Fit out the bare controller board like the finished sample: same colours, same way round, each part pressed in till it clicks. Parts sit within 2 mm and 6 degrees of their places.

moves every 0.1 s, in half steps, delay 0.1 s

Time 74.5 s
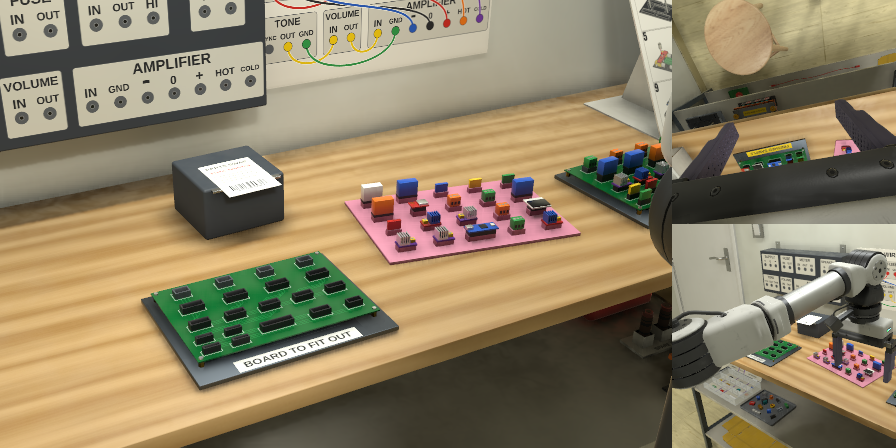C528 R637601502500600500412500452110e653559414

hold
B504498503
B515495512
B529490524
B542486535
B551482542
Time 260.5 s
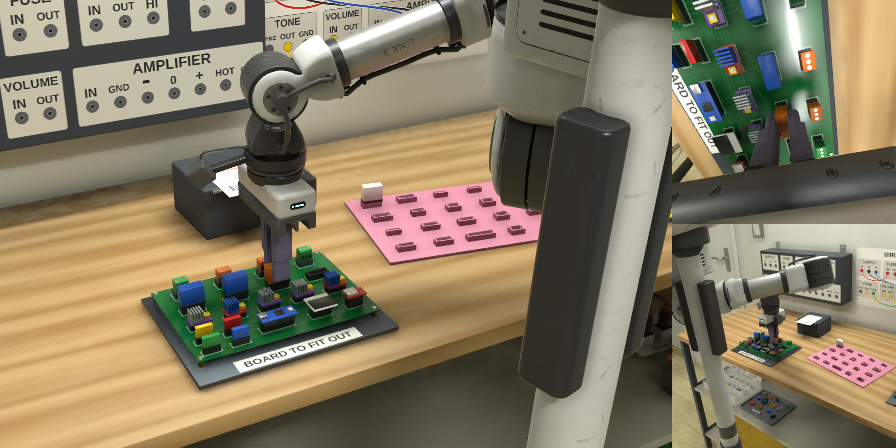C528 R483647495500600500452499588012e568560508

R502504501
R500498500
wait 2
R502498501501500498510
R502498501501500498507
hold
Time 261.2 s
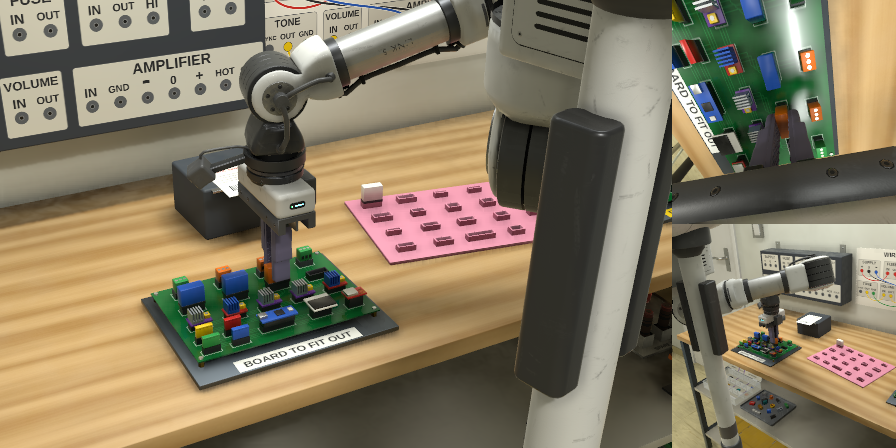C528 R483647495500600500452500588012e568560508

hold
R500498500
R498490499
R500480500
R504470509
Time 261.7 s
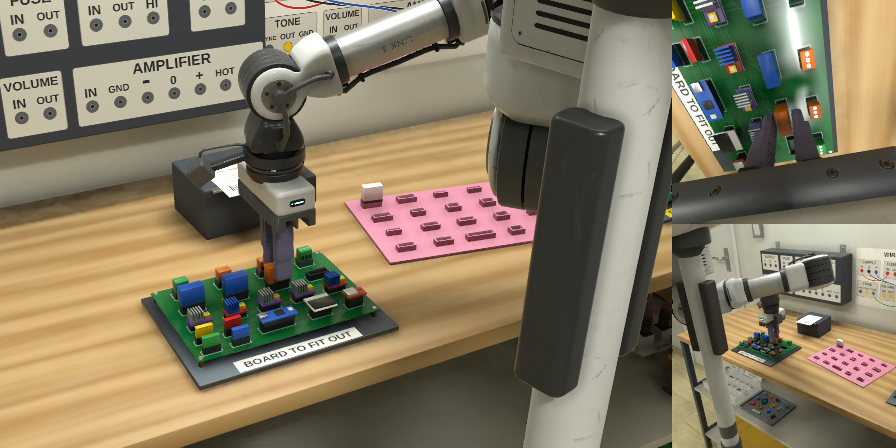C528 R483645495501600501452500588019e568558508

R511466522500500500504
R523472545
R535484565499502502500
R542492581499506502500
R544498586500508500500
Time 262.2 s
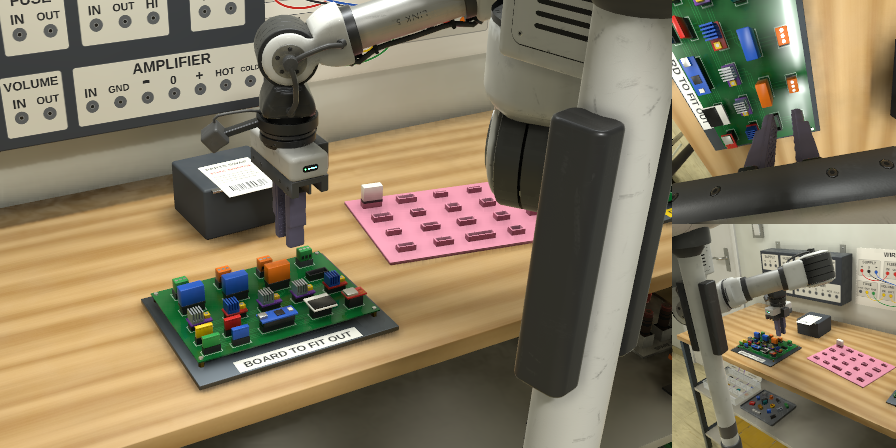C528 R489639506500600500453500588023e577555504

R545502589500508500500
R544504590500508500500
R544504590500508500500
R545504589500508500500
R545504589500508500500
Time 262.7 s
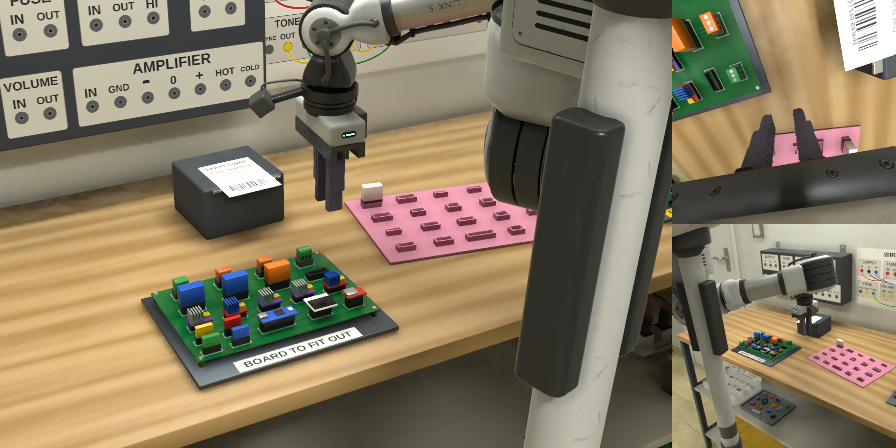C528 R499639528500600500459500591023e583557502

R546506587500508500500
R541510580500508500500
R535512569502508501500
R526514556502506501500
R521514541501504498500
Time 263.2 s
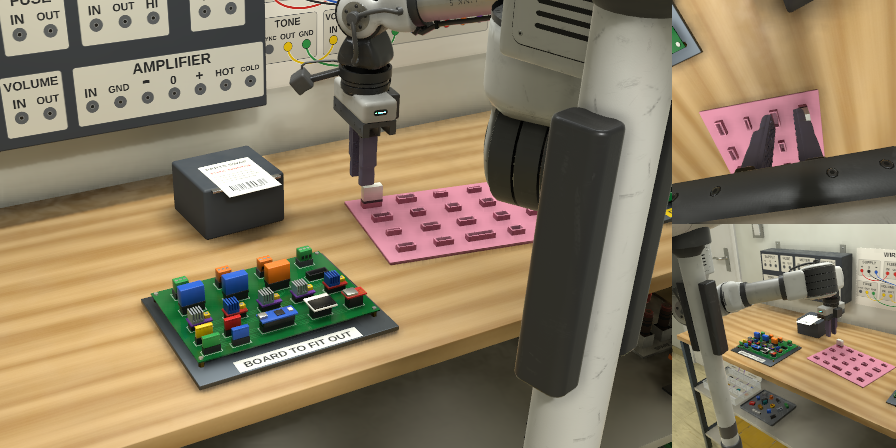C528 R511642551499600500467500594023e584562502

R511516525501502498500
R505514512
R503508504
hold
hold
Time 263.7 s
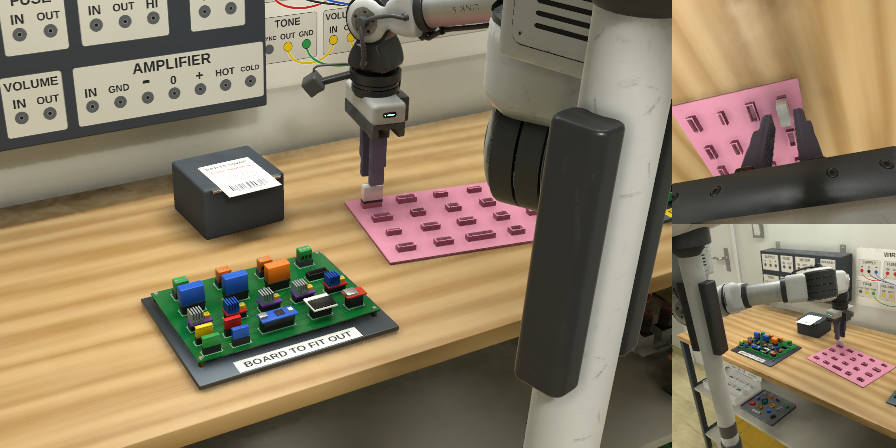C528 R513645556500600500468500595023e583564503

hold
R500510500
R501518498499502502500
R498522499
R500520500502500501500
R498516499
